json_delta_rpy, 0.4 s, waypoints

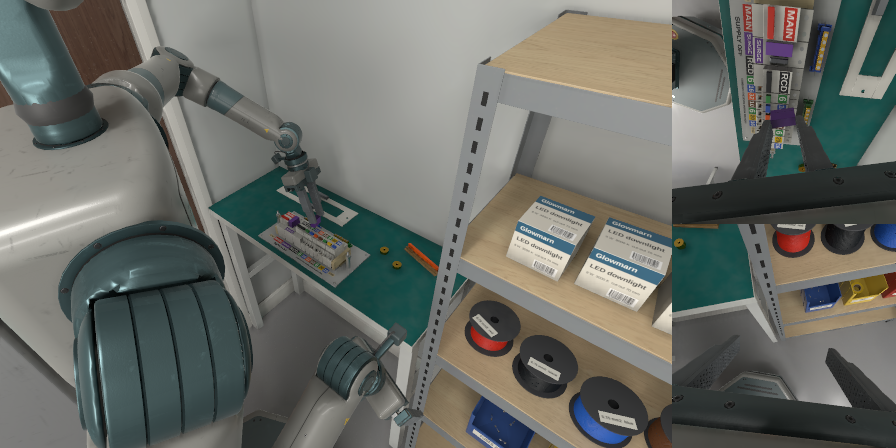R 372 -161 133, 46 12 -88, 3 -99 -12, 128. L 482 403 126, 10 -30 -95, 84 54 -8, 35. Base. Camera 122 -442 883, 34 67 -66, 87 -49 -5

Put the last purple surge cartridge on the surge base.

{"right": {"position": {"x": 0.3, "y": -1.0, "z": -0.3}}, "left": {"position": {"x": -38.4, "y": 62.6, "z": -10.0}, "rotation": {"roll": -1.7, "pitch": -1.9, "yaw": -12.7}, "grip": 0.18}, "base": {"forward": 0.0, "left": -0.2, "turn_left": 0.0}}
